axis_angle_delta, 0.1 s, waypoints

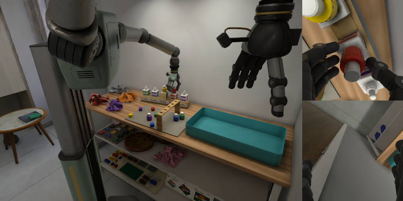R 516 -383 511, 0 0 -100, 0 100 0, 126, tips 0 -75 145, 23 74 147, 0 74 147, -23 74 147. L 455 640 136, -1 -1 -100, 85 53 -1, 42, tips 0 31 145, 23 -29 146, 0 -29 147, -23 -29 147. Base. Camera 289 -753 670, -2 91 -41, 100 0 -5

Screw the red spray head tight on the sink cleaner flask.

right position: 0.0 -0.1 0.0; rotation: 0.58 -0.81 -0.01 0.1
left position: 0.0 0.0 0.0; rotation: 0.01 0.00 1.00 50.0; gripper: 4.2; thumb: 0.0 0.1 0.0; index: 0.0 0.1 0.0; middle: 0.0 0.0 0.0; ring: 0.0 0.0 0.0
base: 0.0 0.0 -0.1
